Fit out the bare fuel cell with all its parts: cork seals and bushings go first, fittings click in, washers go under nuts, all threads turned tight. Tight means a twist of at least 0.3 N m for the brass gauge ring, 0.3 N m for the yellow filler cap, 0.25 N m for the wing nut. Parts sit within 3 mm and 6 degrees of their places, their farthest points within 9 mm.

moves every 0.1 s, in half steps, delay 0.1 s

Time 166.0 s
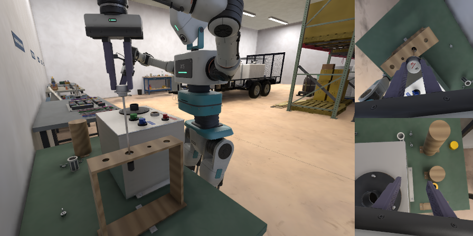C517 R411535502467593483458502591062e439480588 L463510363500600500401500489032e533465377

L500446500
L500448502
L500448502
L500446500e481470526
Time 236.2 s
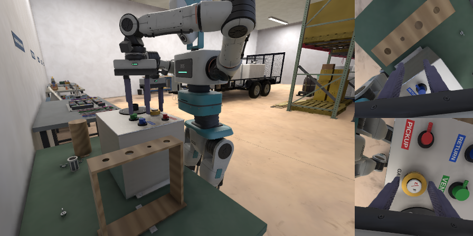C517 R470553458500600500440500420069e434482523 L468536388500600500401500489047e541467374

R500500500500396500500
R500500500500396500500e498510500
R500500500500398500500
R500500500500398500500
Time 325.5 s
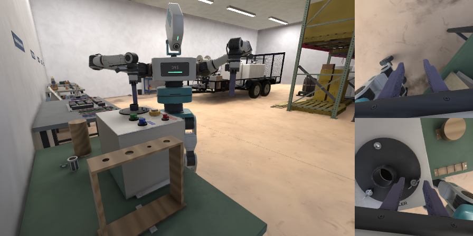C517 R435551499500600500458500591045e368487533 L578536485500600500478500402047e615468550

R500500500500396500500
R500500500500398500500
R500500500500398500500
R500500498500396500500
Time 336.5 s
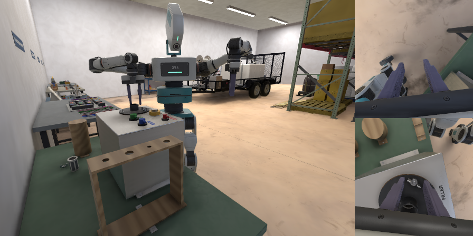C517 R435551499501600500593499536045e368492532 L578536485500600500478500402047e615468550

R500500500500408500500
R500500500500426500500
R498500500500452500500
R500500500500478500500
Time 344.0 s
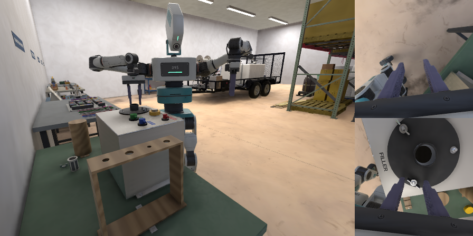C517 R435551499500600500413499451045e368489533 L578536485500600500478500402047e615468550

R500500500500398500500
R500500500500396500500
R500500500500396500500
R500500500500398500500e498498502
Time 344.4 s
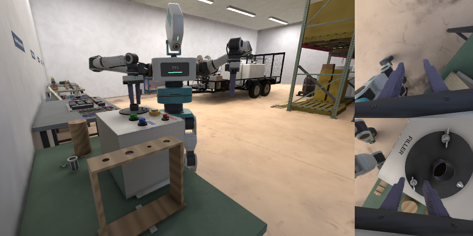C517 R435551499500600499472499404045e368490533 L578536485500600500478500402047e615468550

R500500500500398500500
R500500500500396500500
R500500500500396500500
R500500500500398500500
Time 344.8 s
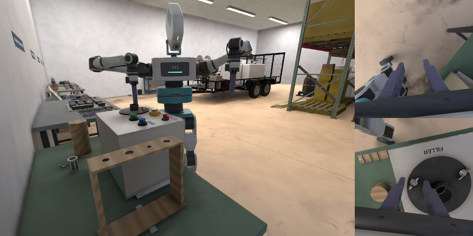C517 R435551499501600499547499412045e368491533 L578536485500600500478500402047e615468550

R500500500500398500500e504498498
R500500500500396500500
R500500500500396500500
R500500500500398500500
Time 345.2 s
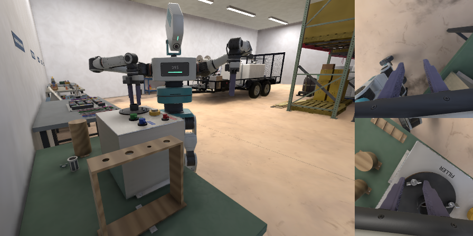C517 R435551499501600500595499470045e368491533 L578536485500600500478500402047e615468550

R500500500500398500500
R500500500500396502500e500496498
R500500500500396502500
R500500500500408500500
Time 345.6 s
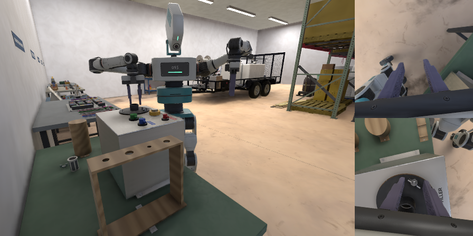C517 R435551499500600500589500545045e368491532 L578536485500600500478500402047e615468550

R500500500500426500500
R500500500500452500500
R500500500500478500500
hold
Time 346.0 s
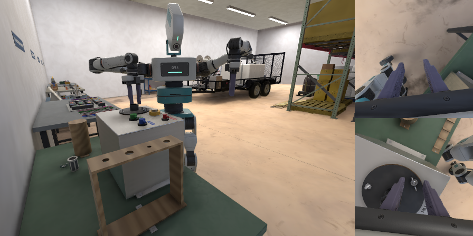C517 R435551500500600501559499581045e368492532 L578536485500600500478500402047e615468550

hold
R500500500500502500460
R500500500500500500460
R500500500500500500460
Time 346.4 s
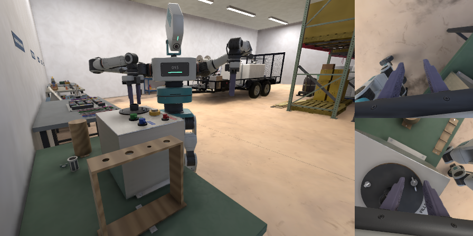C517 R435551499500600501559499581045e368492532 L578536485500600500478500402047e615468550

R500500500500500500460
hold
hold
R500500500500514500500
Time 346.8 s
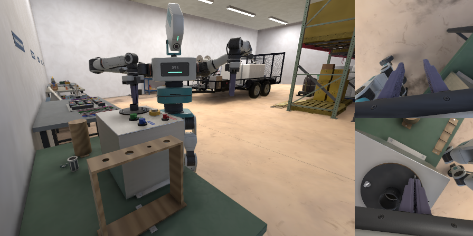C517 R435551499500600501558499581003e368492532 L578536485500600500478500402047e615468550

R500500500500536500500
R500500500500560500500
R500500500500584500500e498490504
R500500500500596500500
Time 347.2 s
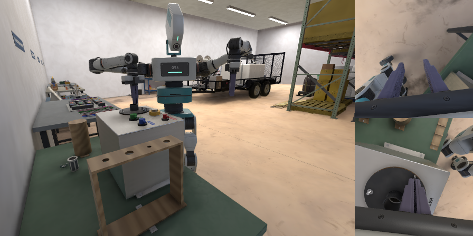C517 R435551500500600501582499557002e368491532 L578536485500600500478500402047e615468550

R500500498500600500500
R500500498500602500500
R500500498500602500500
R500500498500602500500
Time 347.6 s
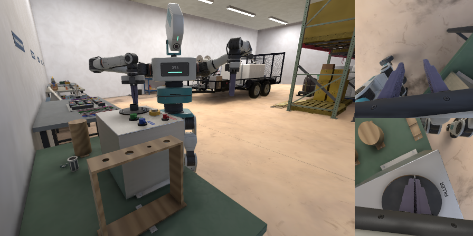C517 R435551500501600500599500486002e368491532 L578536485500600500478500402047e615468550

R500500498500602500500e500492502
R498500498500602500500
R498500498500602500500
R498500498500602500500
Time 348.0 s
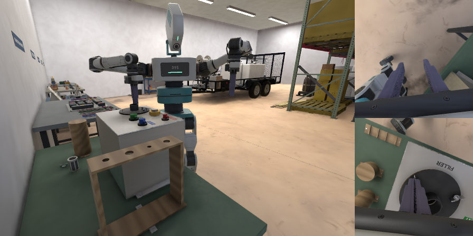C517 R436551499501600500562500421002e368490533 L578536485500600500478500402047e615468550

R498500498500602500500
R498500498500602500500e500492502
R498500498500602500500
R498500498500602500500
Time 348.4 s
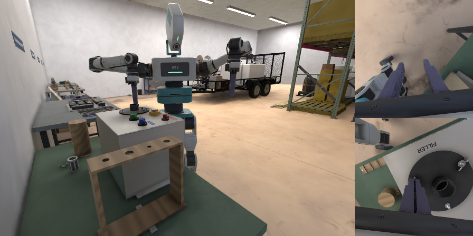C517 R436551499500600500490500401002e368489533 L578536485500600500478500402047e615468550

R498500500500602500500
R498500500500602500500e502496500
R498500500500602500500
R498500500500602500500
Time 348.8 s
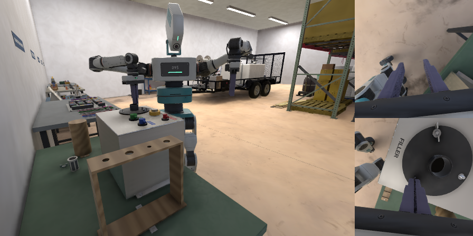C517 R436551499500600500424500435002e368489533 L578536485500600500478500402047e615468550

R498500500500602500500e504492500
R498500500500600500500
R498500500500602500500
R498500500500602500500
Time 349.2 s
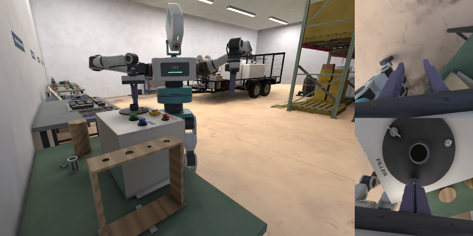C517 R435551499500600500400500506002e368488533 L578536485500600500478500402047e615468550

R498500500500602500500e504490500
R498500500500602500500
R498500500502602500500
R498500500502592500500
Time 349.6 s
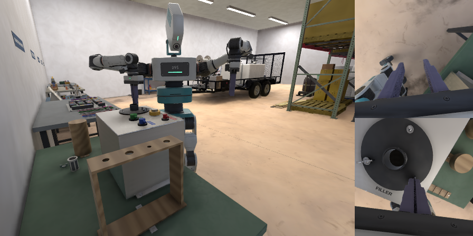C517 R435551499500600500432500573002e368487533 L578536485500600500478500402047e615468550

R500500500502574500500
R500500500500550500500
R500500500500524500500
hold
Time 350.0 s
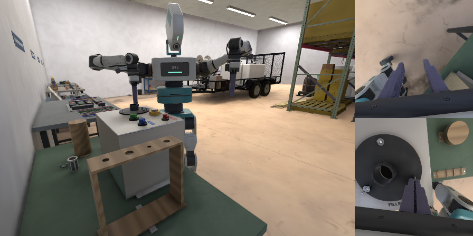C517 R435551499500600500471500596002e368487533 L578536485500600500478500402047e615468550

hold
R500500500500504500524
hold
hold
hold
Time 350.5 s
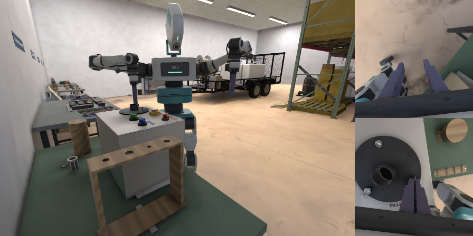C517 R435551499500600500472500596013e368487533 L578536485500600500478500402047e615468550

hold
hold
hold
hold
R500484500
